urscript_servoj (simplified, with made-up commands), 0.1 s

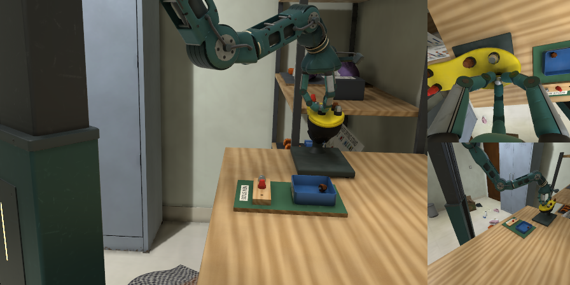R joints 12 28 83 5 -63 172, 618 -105 1005, 14 -3 -99, -99 7 -14, 13, tips 0 -16 153, 12 7 151, -12 7 152. Torso joints 814. Base. Camera -434 -690 1207, 71 66 -25, 68 -73 1
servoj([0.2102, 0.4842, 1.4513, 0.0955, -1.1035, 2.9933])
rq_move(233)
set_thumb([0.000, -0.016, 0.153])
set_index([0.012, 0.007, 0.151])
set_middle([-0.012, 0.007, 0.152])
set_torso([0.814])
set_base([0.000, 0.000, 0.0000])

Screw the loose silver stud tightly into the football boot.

servoj([0.2177, 0.4889, 1.4466, 0.1271, -1.1076, 2.9532])
rq_move(230)
set_thumb([0.000, -0.018, 0.153])
set_index([0.013, 0.007, 0.151])
set_middle([-0.013, 0.007, 0.152])
